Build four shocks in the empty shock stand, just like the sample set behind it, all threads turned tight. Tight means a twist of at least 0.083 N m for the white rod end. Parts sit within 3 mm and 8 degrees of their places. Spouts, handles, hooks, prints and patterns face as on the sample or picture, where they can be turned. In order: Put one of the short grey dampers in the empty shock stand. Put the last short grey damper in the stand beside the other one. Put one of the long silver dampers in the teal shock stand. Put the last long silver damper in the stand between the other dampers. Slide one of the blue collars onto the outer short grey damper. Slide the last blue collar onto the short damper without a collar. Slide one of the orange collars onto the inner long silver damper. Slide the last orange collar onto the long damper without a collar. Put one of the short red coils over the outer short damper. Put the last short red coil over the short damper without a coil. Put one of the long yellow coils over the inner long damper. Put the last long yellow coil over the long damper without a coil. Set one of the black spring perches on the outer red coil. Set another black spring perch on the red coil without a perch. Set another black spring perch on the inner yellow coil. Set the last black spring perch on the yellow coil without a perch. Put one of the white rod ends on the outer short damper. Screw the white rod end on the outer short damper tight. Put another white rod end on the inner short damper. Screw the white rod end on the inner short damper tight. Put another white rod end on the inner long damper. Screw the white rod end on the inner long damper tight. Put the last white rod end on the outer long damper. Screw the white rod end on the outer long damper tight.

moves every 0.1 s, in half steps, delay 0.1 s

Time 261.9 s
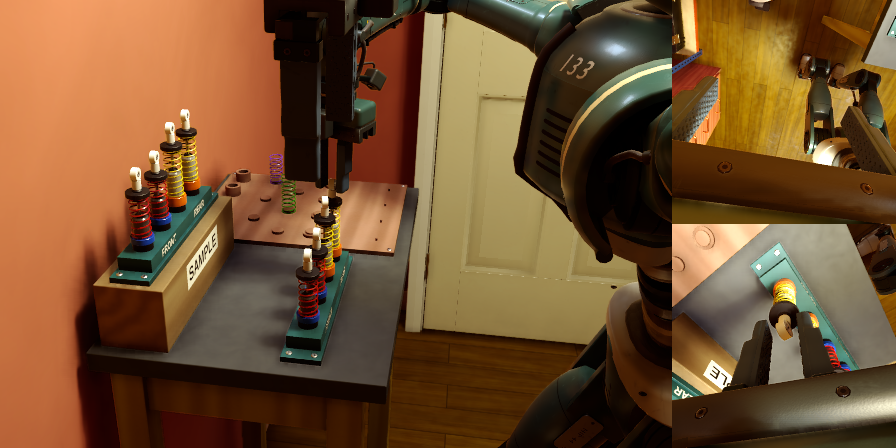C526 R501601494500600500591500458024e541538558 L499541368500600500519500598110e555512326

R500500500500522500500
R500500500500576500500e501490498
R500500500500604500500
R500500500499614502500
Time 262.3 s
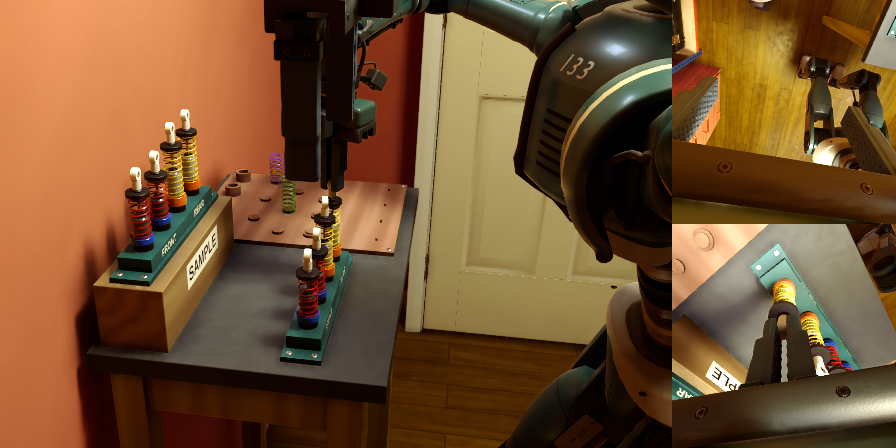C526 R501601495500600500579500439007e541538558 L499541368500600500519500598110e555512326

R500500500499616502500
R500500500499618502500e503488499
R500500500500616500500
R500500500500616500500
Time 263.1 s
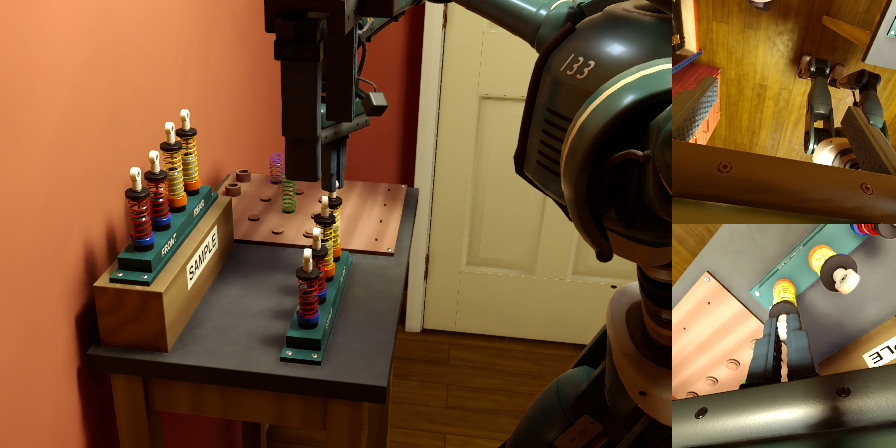C526 R501601494500600499432499427007e542534557 L499541368500600500519500598110e555512326

R499500502499618502500e503482495
R497500501500618500500
R498500499502610501500
R499500502502570501500
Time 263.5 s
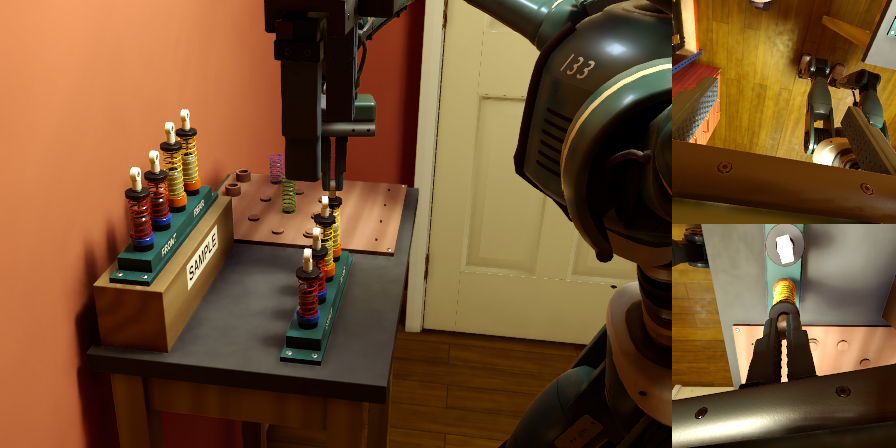C526 R501602494499600499400499502007e543531556 L499541368500600500519500598110e555512326

R499500502
hold
R500500500502500501500
hold
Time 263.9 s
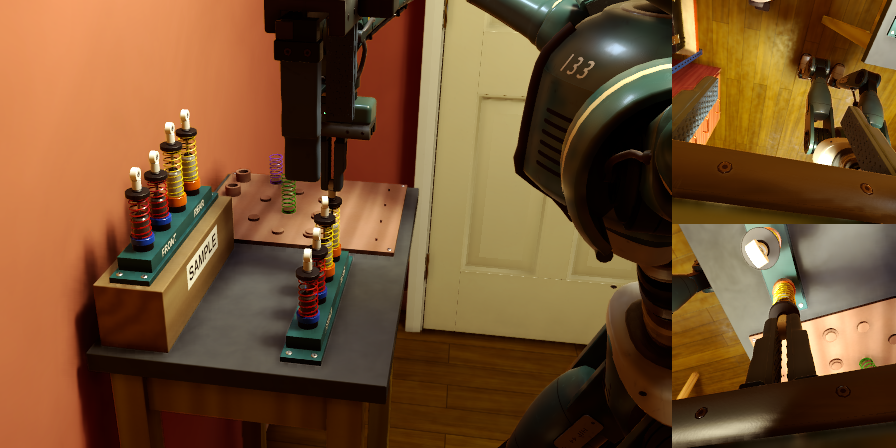C526 R501602494499600499402499522007e543530556 L499541368500600500519500598110e555512326

hold
R499500502502476501517
R499500502502448501500
R500500500500418500500
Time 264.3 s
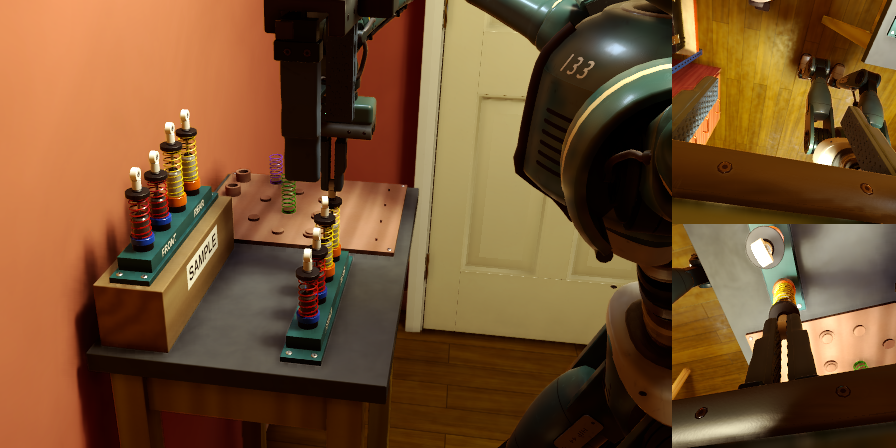C526 R500602495499600499401499511012e542530556 L499541368500600500519500598110e555512326

R500500500500398500500e501506503
R500500500502388501500
R500500500502384501500
R500500500500384500500
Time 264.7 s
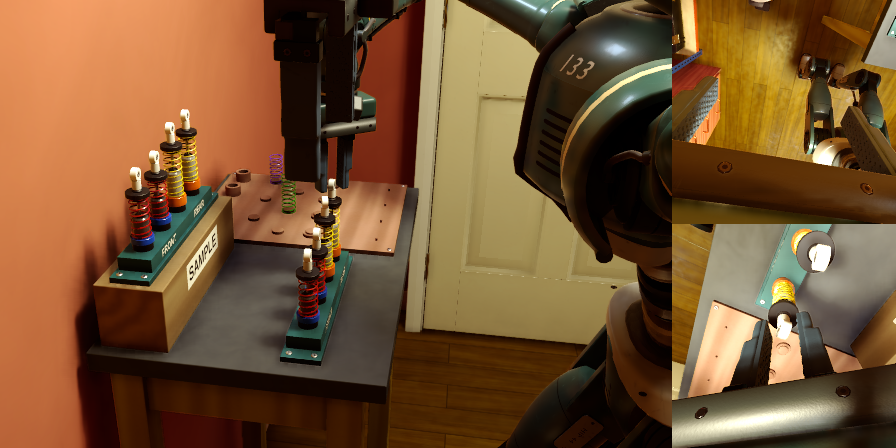C526 R500601494499600499418498442024e542532557 L499541368500600500519500598110e555512326

R500500500500384500500
R500500500500382500500e499510502
R501500498500384500500
R500500500500384500500
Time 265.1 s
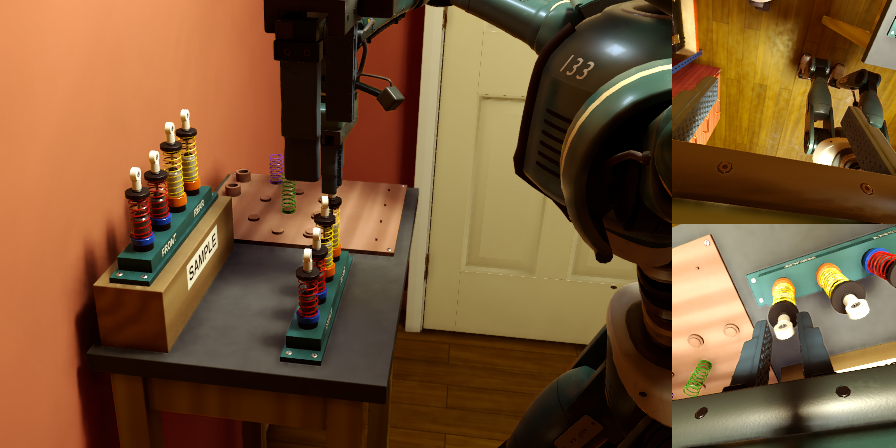C526 R500601494499600498488498401024e542535558 L499541368500600500519500598110e555512326

R500500500502384501500
R500500500502382501500e499504502
R500500500500382500500
R500500500500384500500
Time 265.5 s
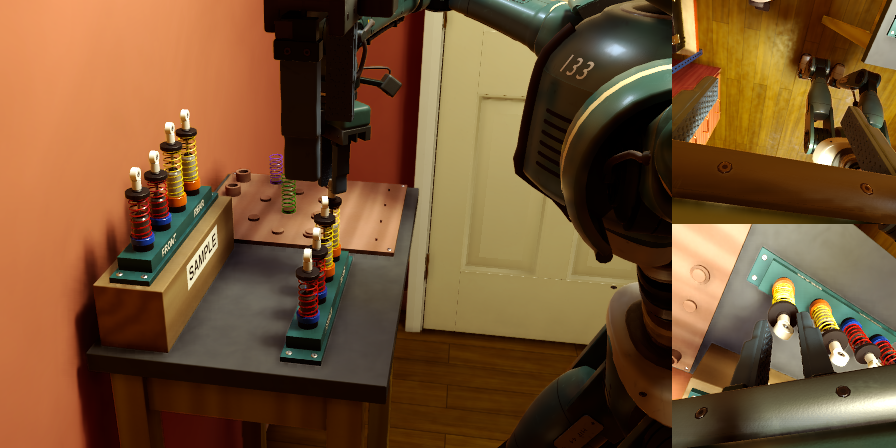C526 R501601494499600499566500425024e542537558 L499541368500600500519500598110e555512326

R500502500500396500476
R500500500500454500500
R500500500500522500500
R500500500500576500500e503486499
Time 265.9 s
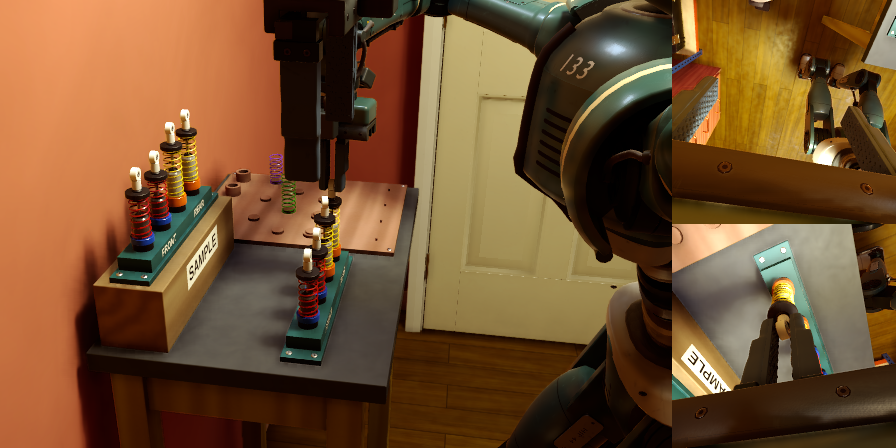C526 R500601494500600499594500467008e542539558 L499541368500600500519500598110e555512326

R500500500500604500500
R500500500500614500500
R500500500500616500500
R500500500500618500500
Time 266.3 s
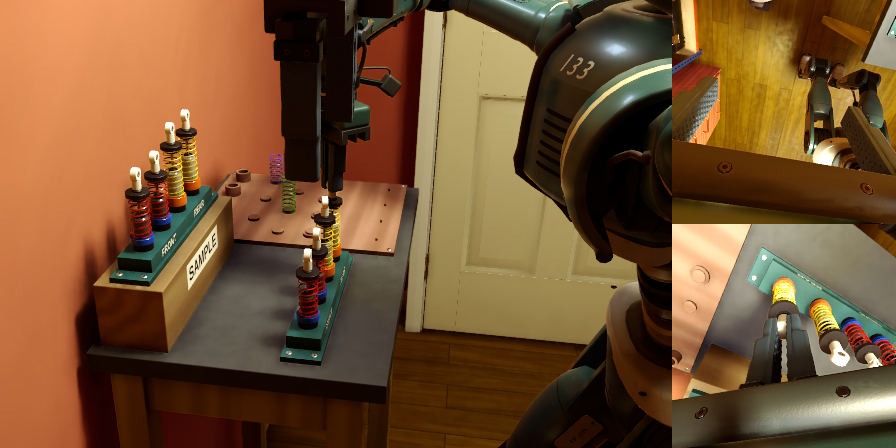C526 R500601494499600499548499412007e542537558 L499541368500600500519500598110e555512326

R500500500500618500500e500486496
R500500500500616500500
R500500500500616500500
R500500500497616501500e504486497
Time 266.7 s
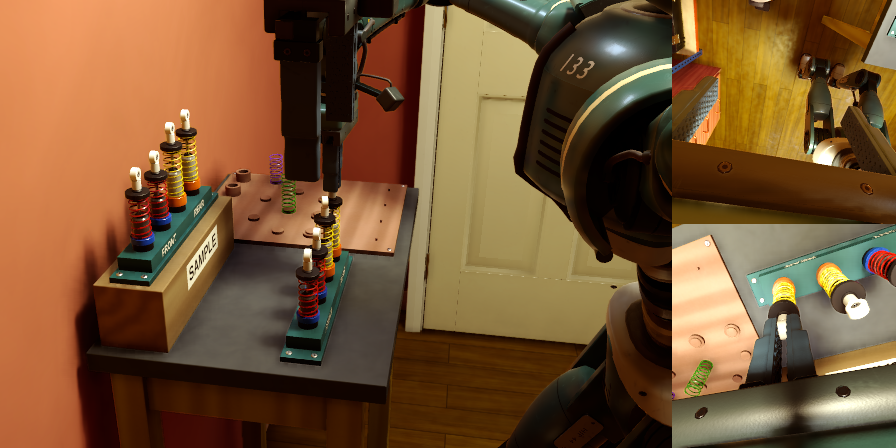C526 R500602494499600499467499406007e542535557 L499541368500600500519500598110e555512326

R500500500497616501500
R500500500500618500500
R500500500500618500500
R500500500500616500500
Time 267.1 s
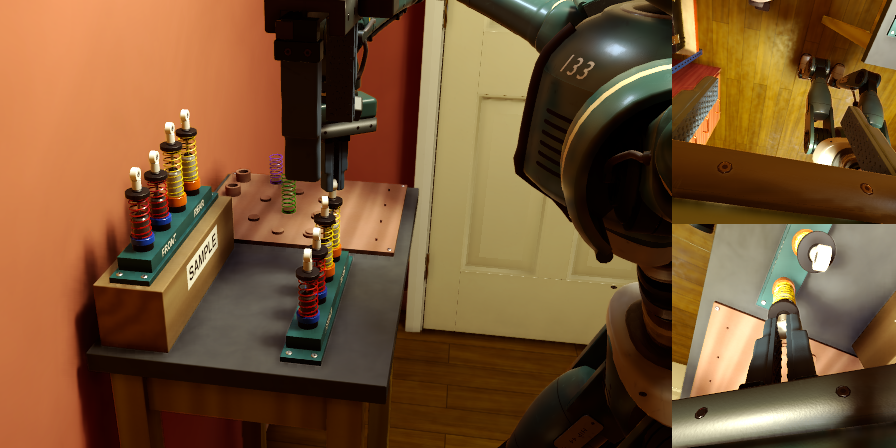C526 R501602494499600499408499461007e542532557 L499541368500600500519500598110e555512326

R500500500499608502500e501484494
R500500500499570502500
R498500499500528500500
R497500501
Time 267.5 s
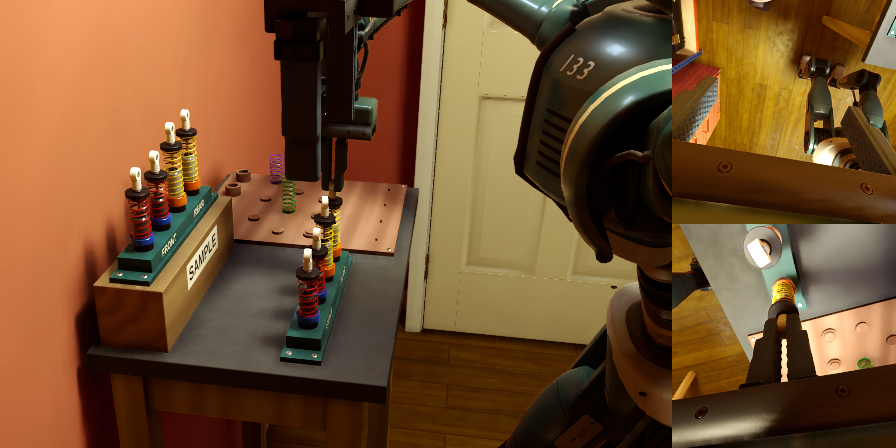C526 R501602494499600499402499522007e543530556 L499541368500600500519500598110e555512326

hold
R500500500499496502517
R500500500499476502500
R500500500500450500500
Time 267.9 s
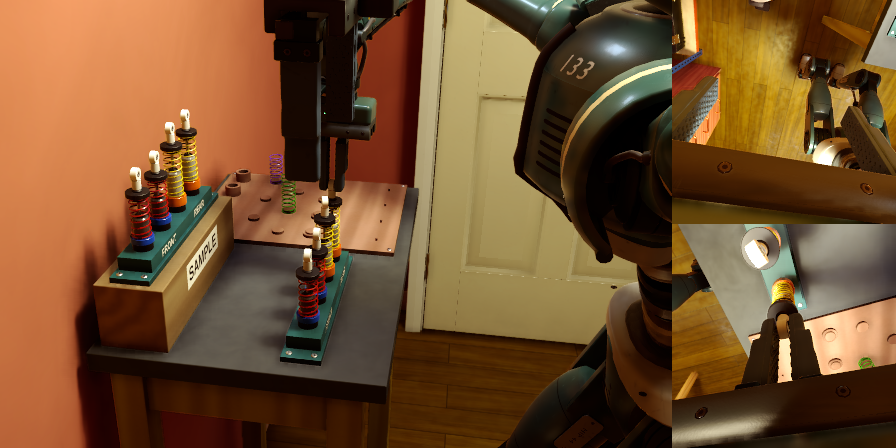C526 R500602494499600499402499520016e543530556 L499541368500600500519500598110e555512326

R500500500502420501500
R500500500502396501500
R502500501501386498500e500510504
R500500500501384498500
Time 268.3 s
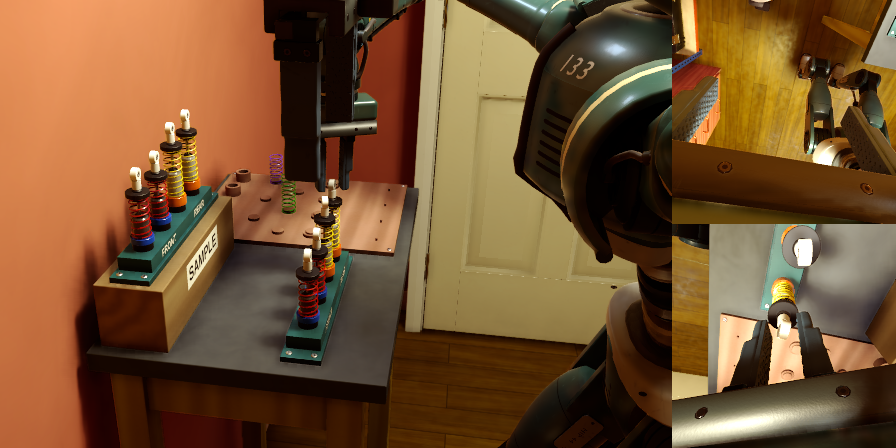C526 R501602494499600499408498460024e542532557 L499541368500600500519500598110e555512326

R500500500500384500500
R500500500500384500500
R500500500500384500500e499508502
R500500500502384501500
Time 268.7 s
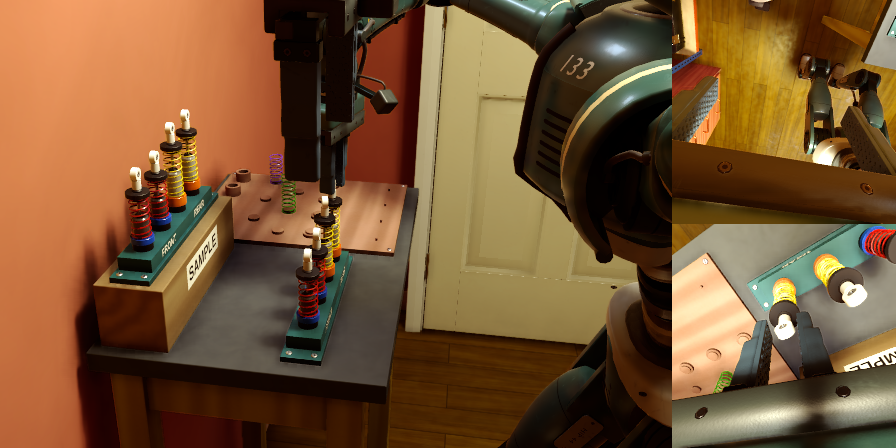C526 R501601494499600499468499405024e542535558 L499541368500600500519500598110e555512326

R500500500503384499500
R500500500501384498500
R500500500501382498500e499506502
R500500500500384500500
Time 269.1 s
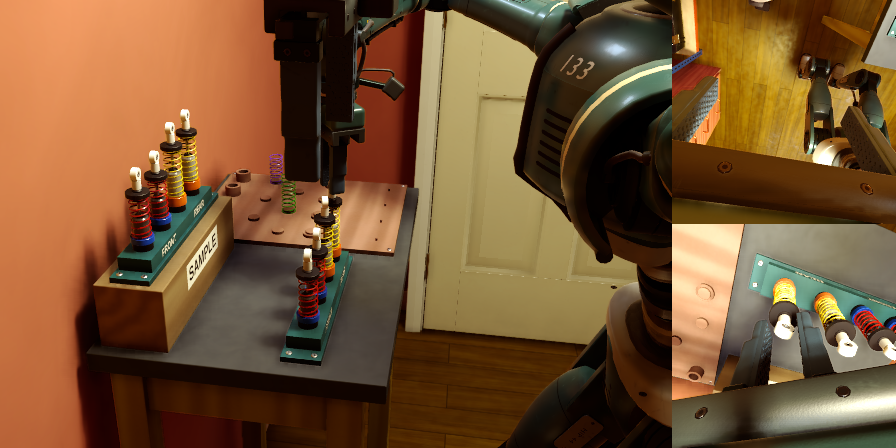C526 R501601494500600500549500413024e541537558 L499541368500600500519500598110e555512326

R500500500500384500500
R500500500500396500476
R500500500500454500500
R500500500500522500500e499494497
